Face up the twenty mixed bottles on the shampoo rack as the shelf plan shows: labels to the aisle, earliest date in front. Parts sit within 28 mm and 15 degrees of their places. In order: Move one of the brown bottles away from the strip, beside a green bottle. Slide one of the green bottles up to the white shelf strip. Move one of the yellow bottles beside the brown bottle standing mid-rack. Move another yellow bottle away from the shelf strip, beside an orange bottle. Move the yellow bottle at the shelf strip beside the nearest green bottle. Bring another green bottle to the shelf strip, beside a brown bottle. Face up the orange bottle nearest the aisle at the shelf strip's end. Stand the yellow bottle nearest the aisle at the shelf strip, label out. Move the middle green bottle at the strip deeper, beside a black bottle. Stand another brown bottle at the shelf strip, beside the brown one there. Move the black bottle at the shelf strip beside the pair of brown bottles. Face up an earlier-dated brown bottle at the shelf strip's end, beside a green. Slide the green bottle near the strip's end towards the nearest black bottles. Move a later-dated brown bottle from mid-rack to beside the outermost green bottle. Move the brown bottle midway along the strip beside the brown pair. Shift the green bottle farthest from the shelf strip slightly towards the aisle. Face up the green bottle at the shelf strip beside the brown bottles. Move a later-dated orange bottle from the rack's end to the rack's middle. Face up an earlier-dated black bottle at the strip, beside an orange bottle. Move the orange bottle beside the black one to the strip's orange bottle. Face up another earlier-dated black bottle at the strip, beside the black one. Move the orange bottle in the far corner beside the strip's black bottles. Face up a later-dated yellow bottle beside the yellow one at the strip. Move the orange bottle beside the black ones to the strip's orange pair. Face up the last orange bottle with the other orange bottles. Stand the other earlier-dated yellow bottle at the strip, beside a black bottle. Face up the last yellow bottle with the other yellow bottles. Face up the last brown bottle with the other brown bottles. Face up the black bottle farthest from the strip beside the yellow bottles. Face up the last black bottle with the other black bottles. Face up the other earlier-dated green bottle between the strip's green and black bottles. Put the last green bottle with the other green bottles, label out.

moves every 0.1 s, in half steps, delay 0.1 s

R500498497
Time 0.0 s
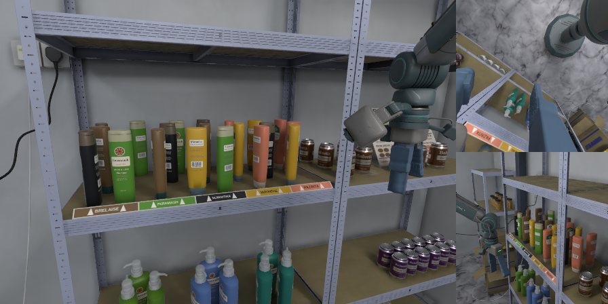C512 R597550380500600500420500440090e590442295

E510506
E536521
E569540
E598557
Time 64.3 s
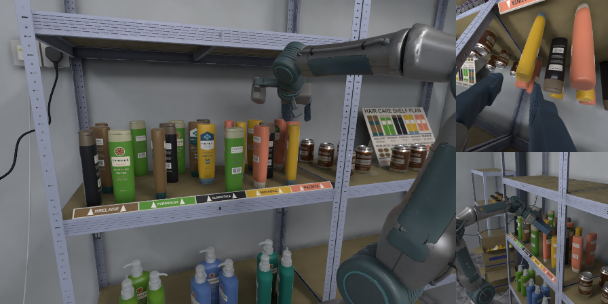C512 R553518463519560578403500523052e591490336

R509546537481500505500
R511538528484500504500
R509530523488500503500
R509520514490500502500
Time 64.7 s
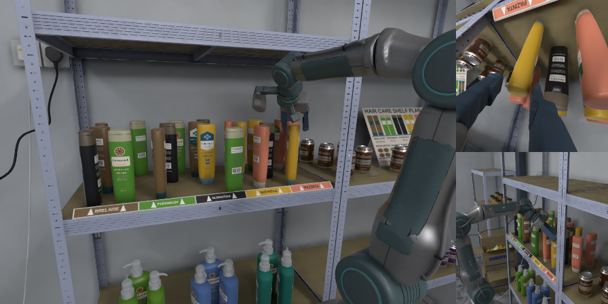C512 R555528471518570569403501524052e585488343

R510516510
R509508502496500501500
hold
hold
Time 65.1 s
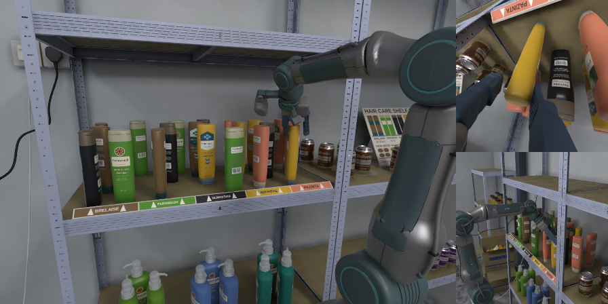C512 R557531473517573566403501524052e584488344

R500498498500500500460
R502498498500500500460
R502496498502500500460
R502496498502500500461
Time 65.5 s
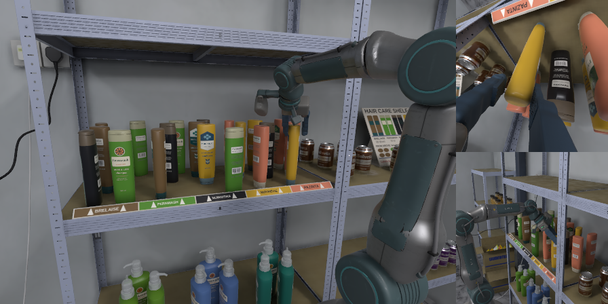C512 R557531473517573566403501524039e584488344

R502494498
R500482498500500500500
R500470498
R501476496
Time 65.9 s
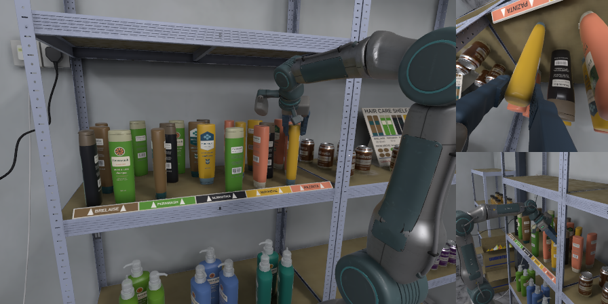C512 R557529473517573566403501524039e584488344

R501486498
hold
hold
hold
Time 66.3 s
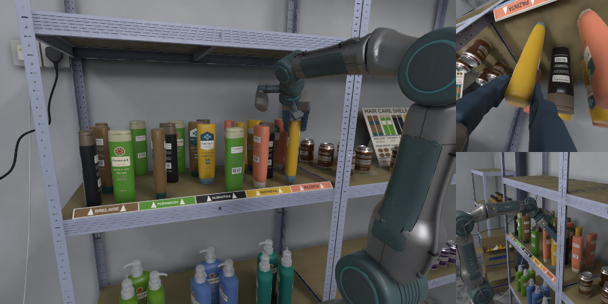C512 R557527473517573566403501524039e584488344

R494482481500494498500
R488470464500488498500
R478470441502480498500
R469484426502474500500
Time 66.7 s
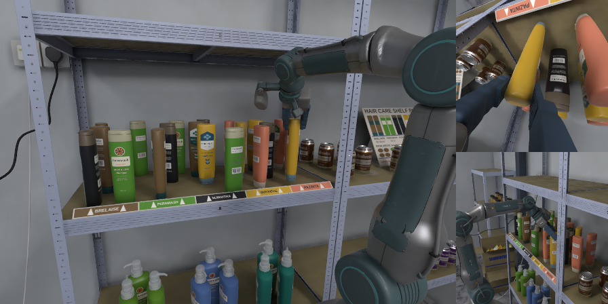C512 R555524468514573567402502518039e587489339

R459494414500468500500
R451496409498464500500
R437498415498462500500
R422498423498462500500
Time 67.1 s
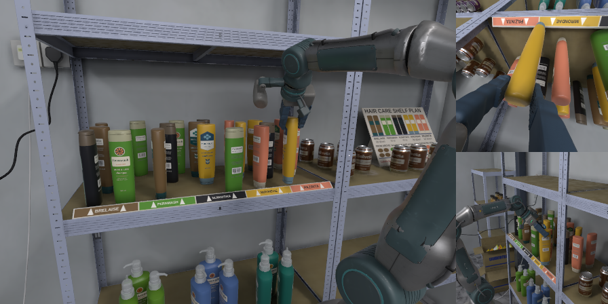C512 R546523451498572569400502495039e598493328

R412498432498462500500
R405496436500464500500
R403498438499468502500
R402498441497472501500
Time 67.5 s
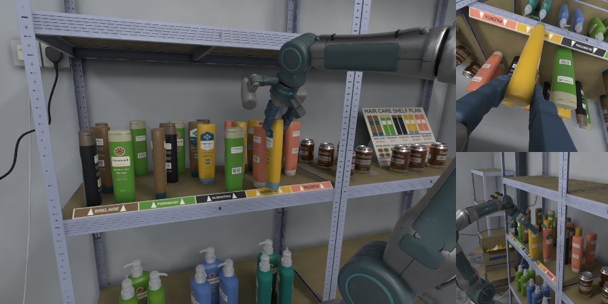C512 R527523437481572566405503469039e607494332

R399498445497474501500
R398498450500476500500
R396498457500476500500
R395498467500476500500
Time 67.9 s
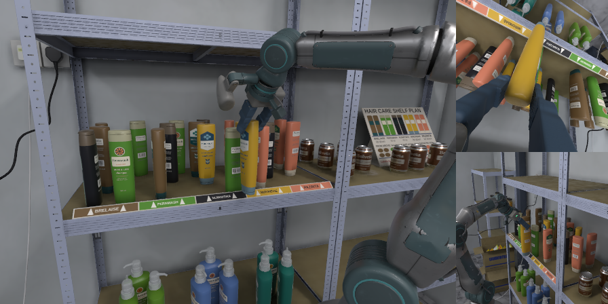C512 R506523426470573562412503453039e606492342

R396498489499476502500
R401498515499476502500
R410496545500474500500
R423496564502476501500
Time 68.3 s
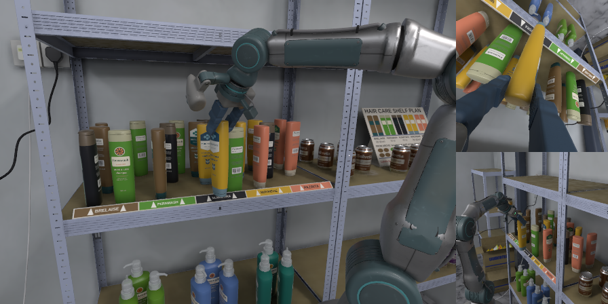C512 R485523426459573555421502439039e592488349

R448500574501480501500
R475504573501484501500
R502512565501486501500
R525518559503490500500
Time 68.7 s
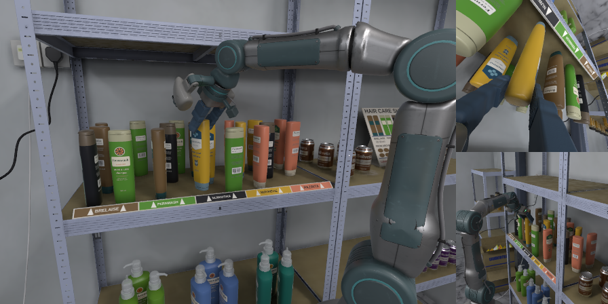C512 R475524441451573548431501428039e582487354

R544514552501492499500
R554504548502492499500
R557496544500492500500
R551496539500494500500
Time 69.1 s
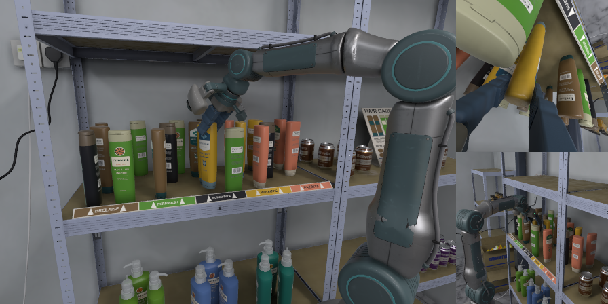C512 R484527452448573545436502423039e581487353

R542496535502494499500
R538498534502494499500
R538496532502494499500
R539496531502492499500
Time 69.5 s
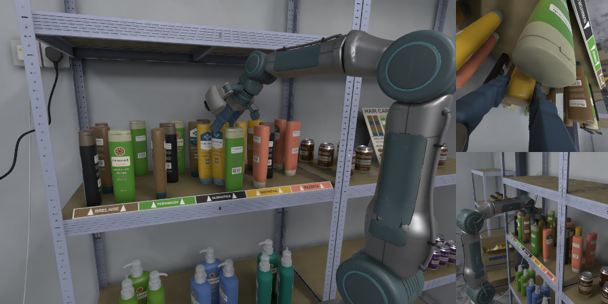C512 R492527460446573542440502420039e580487354

R539494529502484499500
R537496524502476499500
R529496513502470499500
R522496499500466500500
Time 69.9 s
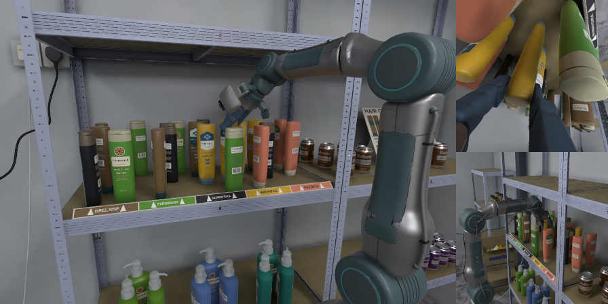C512 R500527465441573534452502412039e577487358

R517496488500462500500
R516496485502462499500
R518496484502462499500
R521496483500462500500
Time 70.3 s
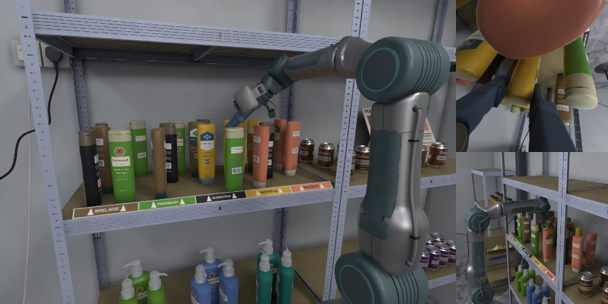C512 R503527464434573517478502403039e576487364

R520496485500464500500
R519498486500468500500
R516502488500476500500
R512506490500484498500
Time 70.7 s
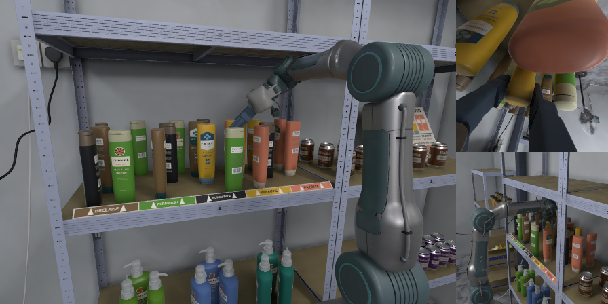C512 R507527461432573500503502400039e575488370

R507508492502492498500
R502510496
R502510498500500500500
R502508498
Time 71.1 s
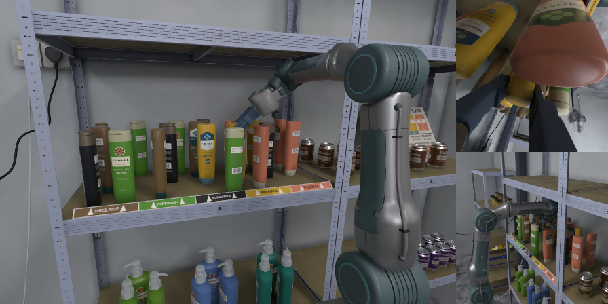C512 R508530460432573497508502400039e575488371

hold
hold
R500498498
hold
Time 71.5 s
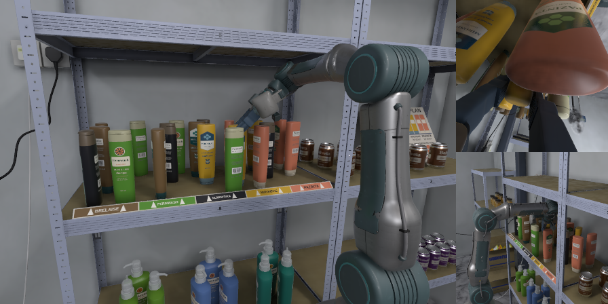C512 R508531460432574496508502400039e575488371

hold
R500500496500500502515
R501500494500500502507
hold
hold
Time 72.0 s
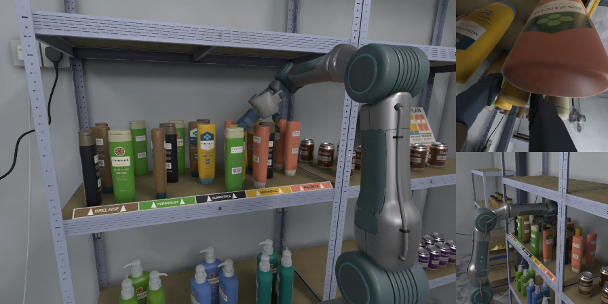C512 R508531460432573496508502400046e575488371

hold
hold
hold
R514482498499498506500
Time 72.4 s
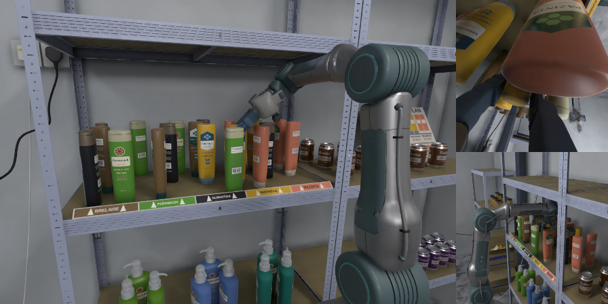C512 R508531460432573496508502400046e575488371

R526464499499498512500
R536454500498500516500
R536452500498500518500
R538452504498502520500
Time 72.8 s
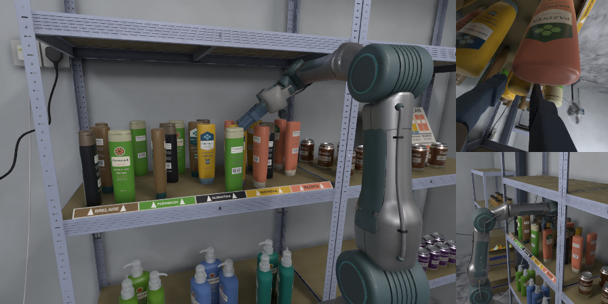C512 R515523460425565495508501400046e576488370

R535454512498504518500
R527468529499514512500
R515482550499524506536
R508492565500530502500
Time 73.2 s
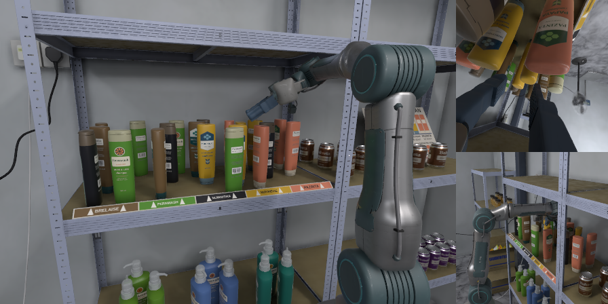C512 R520516466419558502498501400046e577488371

R505498574500534500500
R504500578500538500500
R503498578500538502500
R501496579502538502500
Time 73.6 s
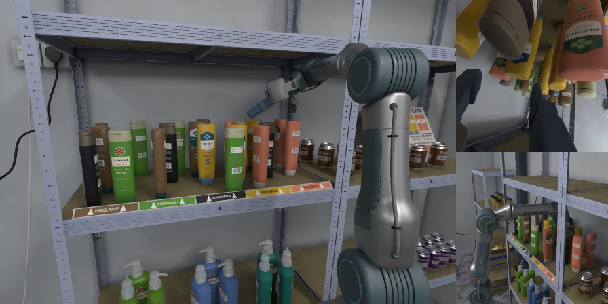C512 R521516483421558522473500404082e577489375

R502498582502538499500
R501498582502538499500
R502498584502538499500
R502498580502536499500
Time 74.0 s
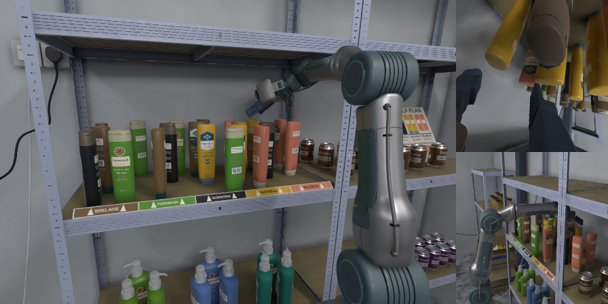C512 R522516501430558542449500414082e576490380

R501496573502534499500
R499496560503528501500
R498496544501522502500
R499498521
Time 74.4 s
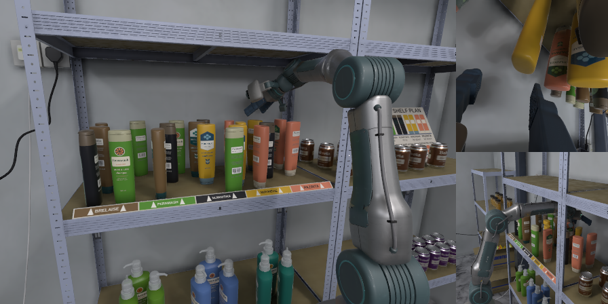C512 R522516514440558555433500426082e574491386

R500496506
R500496497503502500500
hold
hold
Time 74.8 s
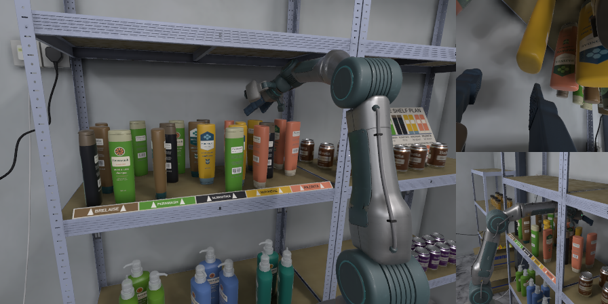C512 R522516515441557557431501428082e574491386

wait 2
B500502500
B500508500
B500517500
B500527499
